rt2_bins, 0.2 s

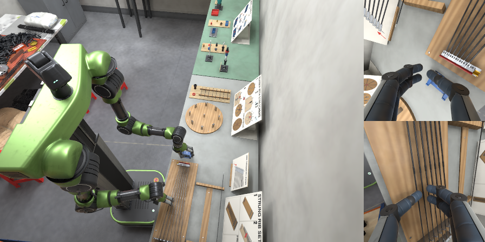R 346 -192 865, 49 -11 -87, 84 -20 50, 8, tips 0 -13 146, 12 12 147, -12 12 146. L 469 107 897, 54 -8 -84, -83 -20 -52, 8, tips 0 13 145, 12 -12 146, -12 -12 146. Base. Camera 474 -470 2178, -4 55 -83, 100 2 -3

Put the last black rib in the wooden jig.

0 161 122 129 128 128 130 238 128 128 128 128 128 128 128 128 128 128 128 128 128 128 128 237 128 128 128 128 128 128 128 128 128 128 128 128
